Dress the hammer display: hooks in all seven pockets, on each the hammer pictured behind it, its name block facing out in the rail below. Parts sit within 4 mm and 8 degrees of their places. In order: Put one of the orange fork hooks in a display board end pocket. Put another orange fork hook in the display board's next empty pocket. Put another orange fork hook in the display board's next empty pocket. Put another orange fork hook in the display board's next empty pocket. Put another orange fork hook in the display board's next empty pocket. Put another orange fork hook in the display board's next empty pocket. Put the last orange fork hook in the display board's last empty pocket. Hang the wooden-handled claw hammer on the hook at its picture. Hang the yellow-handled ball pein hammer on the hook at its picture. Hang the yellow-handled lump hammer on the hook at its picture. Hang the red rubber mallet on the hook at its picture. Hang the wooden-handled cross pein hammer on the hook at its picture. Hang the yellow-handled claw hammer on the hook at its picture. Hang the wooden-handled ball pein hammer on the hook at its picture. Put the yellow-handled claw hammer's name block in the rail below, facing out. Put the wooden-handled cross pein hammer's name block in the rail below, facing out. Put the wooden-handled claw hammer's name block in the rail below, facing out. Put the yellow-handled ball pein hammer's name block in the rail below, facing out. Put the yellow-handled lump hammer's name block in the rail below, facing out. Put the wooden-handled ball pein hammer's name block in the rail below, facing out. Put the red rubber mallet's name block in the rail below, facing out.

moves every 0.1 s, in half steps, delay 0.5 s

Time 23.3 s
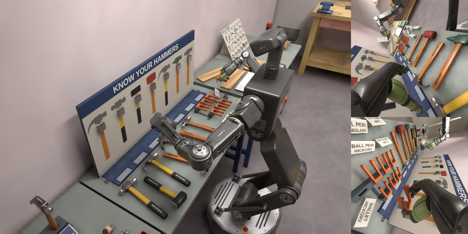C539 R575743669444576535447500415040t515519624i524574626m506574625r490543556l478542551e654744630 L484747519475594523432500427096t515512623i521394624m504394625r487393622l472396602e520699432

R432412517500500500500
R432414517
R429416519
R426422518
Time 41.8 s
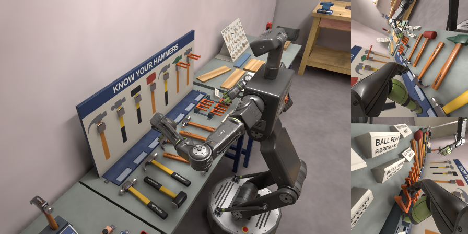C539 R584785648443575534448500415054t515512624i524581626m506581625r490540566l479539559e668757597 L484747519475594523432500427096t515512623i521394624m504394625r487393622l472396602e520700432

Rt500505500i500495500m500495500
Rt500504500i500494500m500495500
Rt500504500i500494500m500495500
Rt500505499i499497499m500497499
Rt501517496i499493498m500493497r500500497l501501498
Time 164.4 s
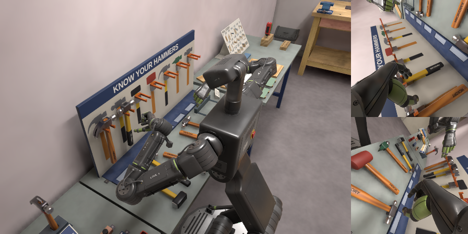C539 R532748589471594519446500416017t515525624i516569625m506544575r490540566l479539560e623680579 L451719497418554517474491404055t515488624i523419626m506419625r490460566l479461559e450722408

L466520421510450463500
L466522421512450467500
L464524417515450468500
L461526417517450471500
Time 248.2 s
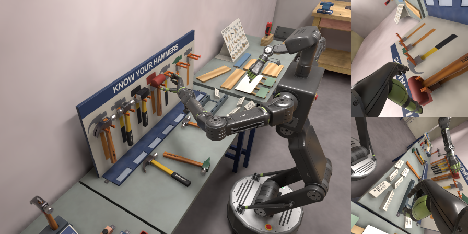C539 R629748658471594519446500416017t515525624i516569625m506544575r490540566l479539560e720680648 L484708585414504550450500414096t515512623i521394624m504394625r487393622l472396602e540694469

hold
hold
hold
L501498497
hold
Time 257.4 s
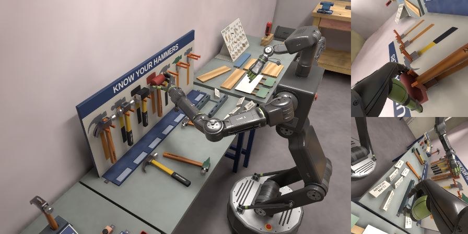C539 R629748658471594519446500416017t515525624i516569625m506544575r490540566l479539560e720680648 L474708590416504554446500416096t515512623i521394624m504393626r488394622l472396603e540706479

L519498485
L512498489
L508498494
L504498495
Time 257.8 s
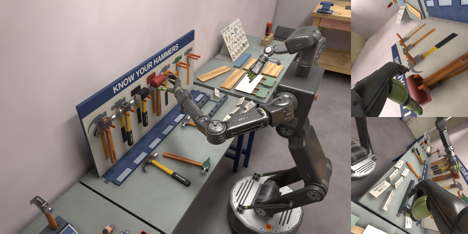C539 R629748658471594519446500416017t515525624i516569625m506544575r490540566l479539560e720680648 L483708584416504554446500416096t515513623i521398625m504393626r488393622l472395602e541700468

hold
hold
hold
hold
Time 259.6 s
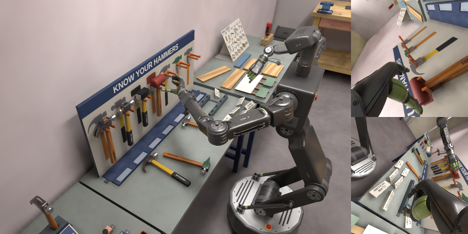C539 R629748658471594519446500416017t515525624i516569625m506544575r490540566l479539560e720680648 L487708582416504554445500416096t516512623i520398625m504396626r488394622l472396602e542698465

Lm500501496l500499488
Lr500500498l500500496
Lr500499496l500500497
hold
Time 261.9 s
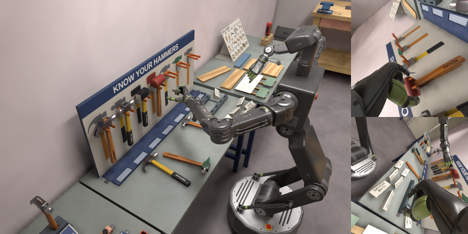C539 R629748658471594519446500416017t515525624i516569625m506544575r490540566l479539560e720680648 L493723568407515533467502406037t515488625i515416625m506456575r490460566l478461559e543690459

L525540453507444474500t500488498i501513498m500500499r500500498l500500499
L524538456509444475500t499503501i499497501m500500502r500500501l500500501
L524534458513444477500i499496501l500500501
L522532459514442479500t500506501e492520533
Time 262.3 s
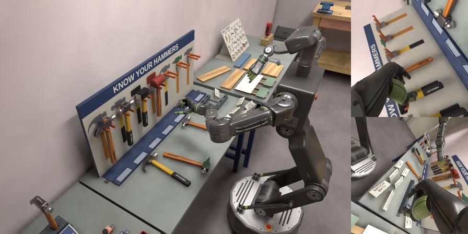C539 R629748658471594519446500416017t515525624i516569625m506544575r490540566l479539560e720681648 L499738553406534493508501400021t515479624i515427625m506456573r490460566l479461559e542691462

L520530460517444480500r500500501e495518530
L520528460519444481500e497514524
L520528460521444484500e498514519
L517524459520444487500
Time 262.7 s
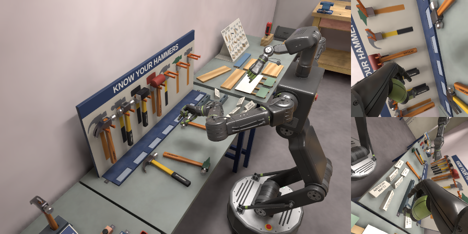C539 R629748658471594519446500416017t515525624i516569625m506544575r490540566l479539560e720681648 L505747542424551459548501412016t515475624i515431625m506457574r490460565l479461559e540696469

L517524459523444488500
L520524460524446490500
L520520460523446492500
L519520459525444496500
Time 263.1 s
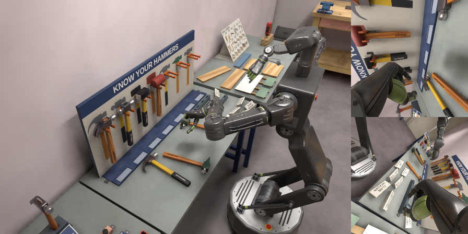C539 R629748658471594519446500416017t515525624i516569625m506544575r490540566l479539560e720680648 L510755533454567441580502440020t515478624i515429626m506456574r490460566l479461559e540700474

L520520460526446498500e508514480
L520520460525446501500
L520518460525446505500
L520518460526444507500e511508474
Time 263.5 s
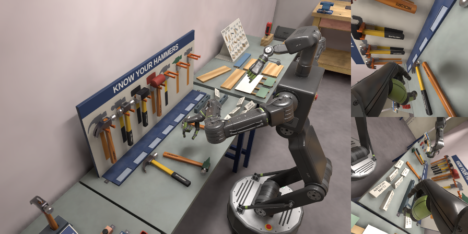C539 R629748658471594519446500416017t515525624i516569625m506544575r490540566l479539560e720680648 L515760525485580441597502478020t515478624i515429626m506456574r490460566l479461559e541705472

L522518464524446508500e504488478
L523518466523446510500e501476479
L523518466523446513500e502476481
L523518466522444516500e507490478
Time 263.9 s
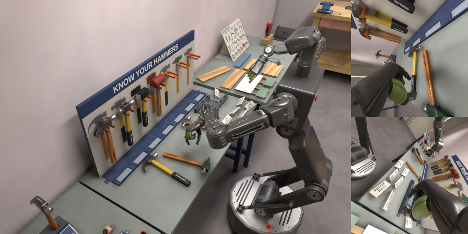C539 R629748658471594519446500416017t515525624i516569625m506544575r490540566l479539560e720681648 L521765517505590456598503519020t515478624i515429626m506456574r490460566l479461559e543709467

L522520468518444518500
L522522473515448517500
L518524477513454516500
L512526485510462515500
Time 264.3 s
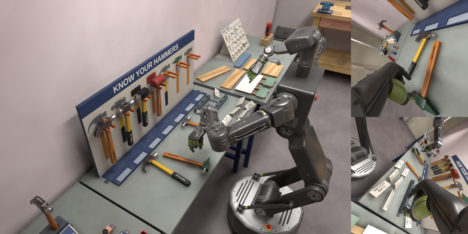C539 R629748658471594519446500416017t515525624i516569625m506544575r490540566l479539560e720680648 L526770510512596477582504557020t515478624i515429626m506456574r490460566l479461559e544705462

L507534492506474512500
L504542495504484507500
L503534496
L503520496501498502500
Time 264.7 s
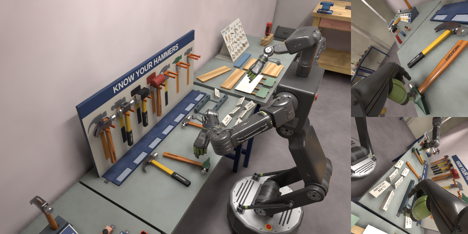C539 R629748658471594519446500416017t515525624i516569625m506544575r490540566l479539560e720680648 L530775505506600492554504584020t515478624i515429626m506456574r490460566l479461559e547708458

L501510497
L502506499
hold
hold
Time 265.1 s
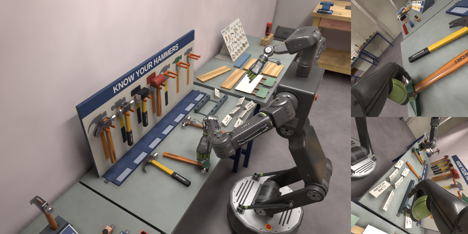C539 R629748658471594519446500416017t515525624i516569625m506544575r490540566l479539560e720680648 L531783504501600496541504591020t515478624i515429626m506456574r490460566l479461559e548712459

hold
L501510497
L500524496
L500532496
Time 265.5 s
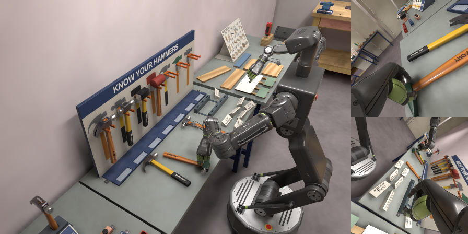C539 R629748658471594519446500416017t515525624i516569625m506544575r490540566l479539560e720680648 L531785504500600496541504591020t515478624i515429626m506456574r490460566l479461559e548713459

L499530498e498506510
L501530497
L502526499
L502516499
hold
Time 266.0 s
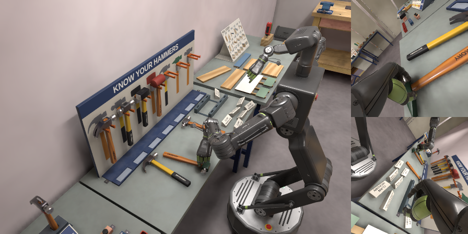C539 R629748658471594519446500416017t515525624i516569625m506544575r490540566l479539560e720680648 L531788504500600496541503591020t515478624i515429626m506456574r490460566l479461559e548715460

hold
hold
Lt500495501i500506500
Lt500490500
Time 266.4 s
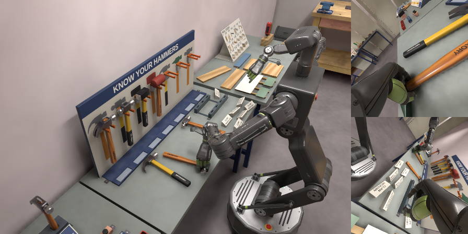C539 R629748658471594519446500416017t515525624i516569625m506544575r490540566l479539560e720680648 L531794504500600496541503591019t515477624i515429626m506456574r490460566l479461559e548716461

L501504497499500498500t500495500i500506500
Lt500493500i500504500
Lt501497499i501504499
Lt501490497i501510497m500500498r500500498l500500499
L501504493t502482494i502518494m500500497r500500497l501500497
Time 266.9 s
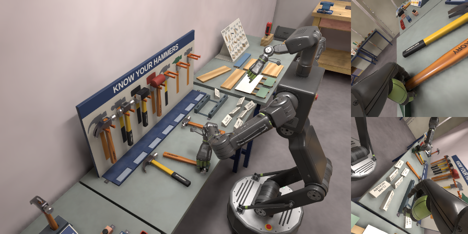C539 R629748658471594519446500416017t515525624i516569625m506544575r490540566l479539560e720680648 L531794505500600497541503591017t514476625i515431626m506456574r490460566l479461559e548716461

Lt503476492i504522492m500500497r500500497
Li504520493m500500497r500500497l501499497
Lm500500497r500500497
Lm500500497r500500497l500500498
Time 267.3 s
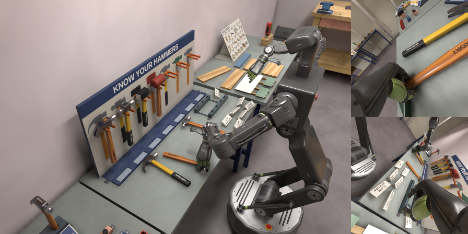C539 R629748658471594519446500416017t515525624i516569625m506544575r490540566l479539560e720680648 L531794505501600497541502591012t514473625i515435626m506456574r490460566l479461559e548716461

Lm500500497r500500497l500500498
hold
L500498496m500500497r500499497l500499498
L500480496
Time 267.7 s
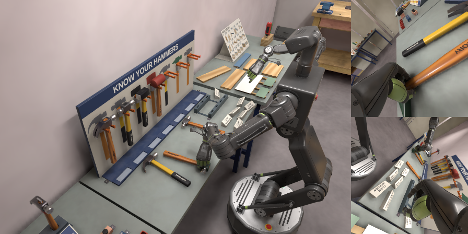C539 R629748658471594519446500416017t515525624i516569625m506544575r490540566l479539560e720680648 L531794505501600497541502591008t515471624i518438625m507456570r490460562l479460556e548716461

L500456496m500500497l500499498
L499434498501500502500i501520492m500499498r500499499
L501420502
L502420504500504500500
L500432504501510497500t503479493m500499499r499499499l500499499
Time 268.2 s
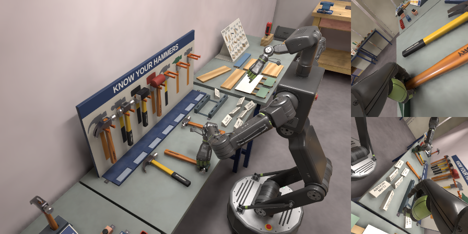C539 R629748658471594519446500416017t515525624i516569625m506544575r490540566l479539560e720680648 L531794505501600497541502591008t515470624i518438625m507456566r490459558l479460553e548716461

L499448507499520498500
L500460513499528498500
L502466517498534496500e494478501
L502466521498538496500
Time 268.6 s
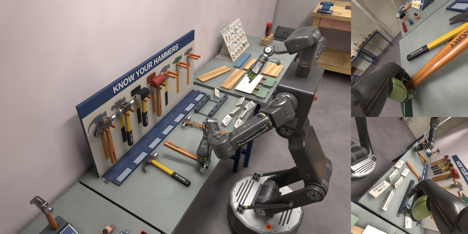C539 R629747658471594519446500416017t515525624i516569625m506544575r490540566l479539560e720680648 L531781504500600497541502591008t515470624i515437625m507455563r490458557l478459551e548710457

L502466526496538497500
L504466529496538497500
L503466532496538497500
L503468532495540496500
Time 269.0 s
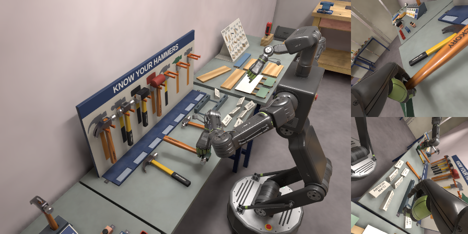C539 R629748658471594519446500416017t515525624i516569625m506544575r490540566l479539560e720680648 L530772507502600496556502583009t516470624i515437625m507455563r490458556l478458551e547706456

L505468531495540496500
L506468533496538497500t501479493r500499500
L507468535496538497500
L507470535495538498500e490482512
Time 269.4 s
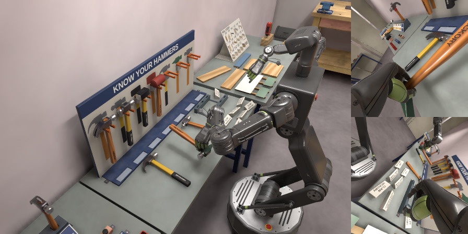C539 R629748658471594519446500416017t515525624i516569625m506544575r490540566l479539560e720680648 L531766512503600493577502563009t516470624i515437625m507455563r490458556l478458551e546703457

L509470534495538498500e491482518
L508470537493538499500e490484519
L510470537493538499500t500479493i504521492e490486521
L511470539494538501500e490486521
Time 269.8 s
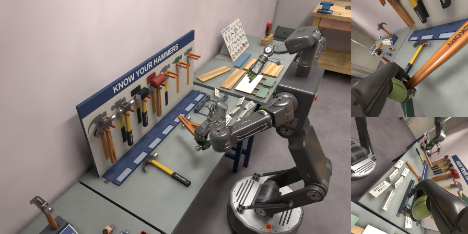C539 R629748658471594519446500416017t515525624i516569625m506544575r490540566l479539560e720680648 L532760520503599489592501538009t516470624i515437625m507455563r490457556l478458551e544701460

L510470540496538500500e492486520
L511472539493538499500e491488518
L513470538492538502500e491484522
L515470542493538504500e491480530
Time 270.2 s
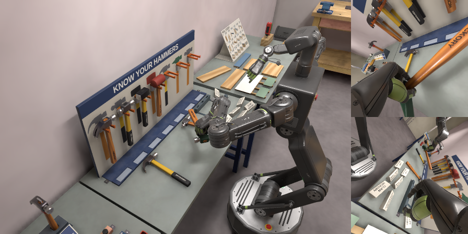C539 R629748658471594519446500416017t515525624i516569625m506544575r490540566l479539560e720680648 L533755527500599483599501510009t516470624i515437625m507455563r490457556l478458551e542698464

L514472545493538504500
L515472542492536502500
L515472542491536505500
L516472544491538505500
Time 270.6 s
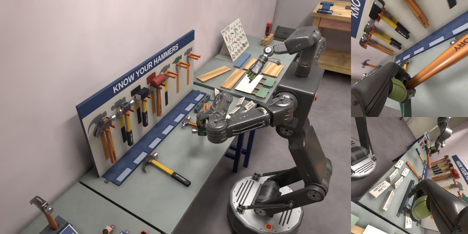C539 R629748658471594519446500416017t515525624i516569625m506544575r490540566l479539560e720680648 L535750536495598479598501481009t514470624i517437625m507455563r490457556l478458551e540695468

L519472544492538506500
L519472544493536508500
L521472545493536508500
L519472546491538509500t503479493e495480534
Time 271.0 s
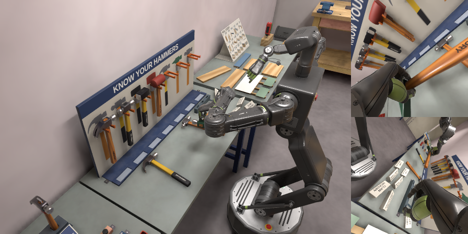C539 R629748658471594519446500416017t515525624i516569625m506544575r490540566l479539560e720681648 L537745545486596475589501454009t514470624i517437625m507455563r490457556l478458551e538692475

L522474547491538509500e498478539
L522474547492536511500e498478539
Re498504501 L523474549495536512500e500480538
L524474551496536513500e501480538
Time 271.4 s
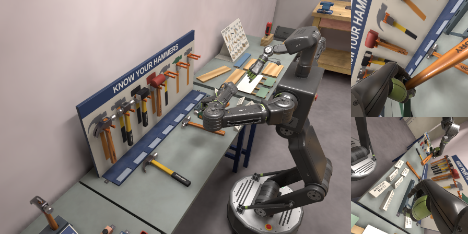C539 R629748658471594519446500416017t515525624i516569625m506544575r490540566l479539560e720680648 L540740555474593475573501431009t514470624i517437625m507455563r490457556l478458551e537689482

Re502508499 L528474549494534514500e502482542
L528470549495534516500e503480541
L527472551498536517500e504482538
L529478552496534518500e507482544
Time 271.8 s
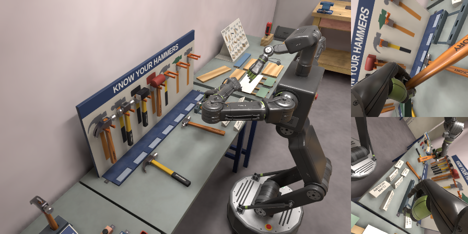C539 R629748658471594519446500416017t515525624i516569625m506544575r490540566l479539560e720680648 L544735566461589477551501414009t515470624i517437625m507455563r490457556l478458551e537684490

L530474554498532519500
L534474557498534519500
L533472555499532521500
L534474557500532522500
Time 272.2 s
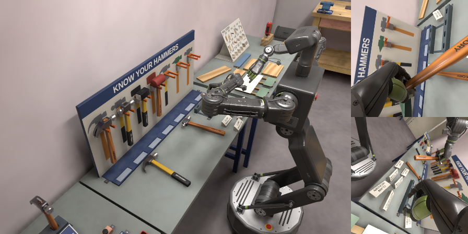C539 R629747658471594519446500416017t515525624i516569625m506544575r490540566l479539560e720681648 L549731578446583486526501403009t516470624i517437625m507454563r490457556l478458551e538681499

L535476559503532523500
L534476561506530524500e518486547
L537476562507528526500e522484552
L539476563508528528500e520490548
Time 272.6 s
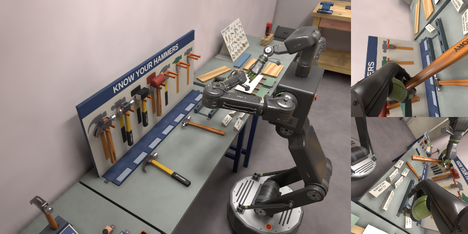C539 R629748658471594519446500416017t515525624i516569625m506544575r490540566l479539560e720681647 L555726591433574500501500400009t516470624i517437625m507455563r490457556l478458551e540678509

L542478564509528527500e523496549
L540478565512524528500e527496551
L541478566513522529500
L542478568514522531500
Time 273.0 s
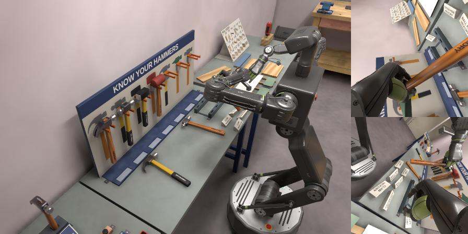C539 R629748658471594519446500416017t515525624i516569625m506544575r490540566l479539560e720681648 L562722606423561518478500402009t516470624i517437625m507455563r490457556l478458551e543675520

L541478571517520532500
L541478571518518531500e530540550
L539478566517514529500e528562544
L533478559518510527500e527564538
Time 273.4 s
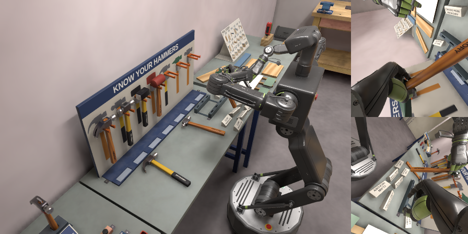C539 R629748658471594519446500416017t515525624i516569625m506544575r490540566l479539560e720681648 L570718622417543537460500409009t517470624i517437625m507455563r490457556l478458551e549674531

L524480546516508521500e527554531
L518484531510506515500e519544519
L509490513506504508500
hold
